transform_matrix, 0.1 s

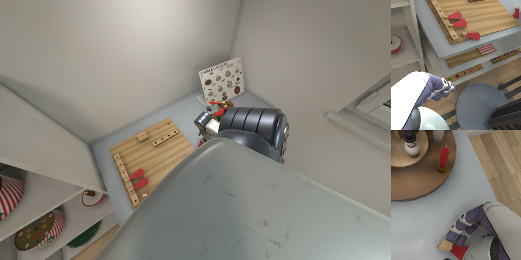R 290 -474 835, 52 -2 -85, -82 -29 -50, 24, tips 15 27 125, 24 67 126, 6 67 125, -10 40 66, -21 39 60. L 151 333 1036, -57 -37 -74, -79 49 37, 96, tips 15 12 123, 21 -106 124, 4 -106 125, -13 -107 122, -28 -104 102. Base. Head -58 55. Camera 88 -61 1550, 30 -49 -82, -85 -53 0
right matrix: 0.239 -0.818 0.523 0.290 -0.957 -0.289 -0.015 -0.474 0.164 -0.497 -0.852 0.835; gripper: 0.024; thumb: 0.015 0.027 0.125; index: 0.024 0.067 0.126; middle: 0.006 0.067 0.125; ring: -0.010 0.040 0.066; little: -0.021 0.039 0.060
left matrix: -0.227 -0.789 -0.570 0.151 -0.791 0.491 -0.365 0.333 0.568 0.368 -0.736 1.036; gripper: 0.096; thumb: 0.015 0.012 0.123; index: 0.021 -0.106 0.124; middle: 0.004 -0.106 0.125; ring: -0.013 -0.107 0.122; little: -0.028 -0.104 0.102
base: 0.000 0.000 0.000
head: -1.013 0.958

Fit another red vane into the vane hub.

right matrix: 0.292 -0.760 0.581 0.290 -0.939 -0.343 0.024 -0.475 0.181 -0.552 -0.814 0.817
head: -1.011 0.958
